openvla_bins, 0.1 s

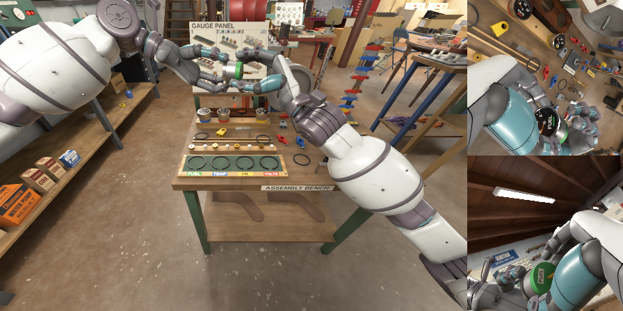R 16 -228 456, -97 -17 17, 21 -94 25, 63, tips 22 16 153, 30 100 155, 6 99 155. L -25 -234 466, 97 17 -19, -12 -38 -92, 50, tips 21 -22 153, 30 -92 155, 6 -92 154. Base. Head 0 43. Camera 448, 0 -73 -68

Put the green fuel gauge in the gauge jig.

128 128 128 128 128 128 118 128 130 128 128 126 128 128 126 128 128 128 128 128 128 128 75 128 128 128 128 128 128 128 128 128 128 128 128 128 128
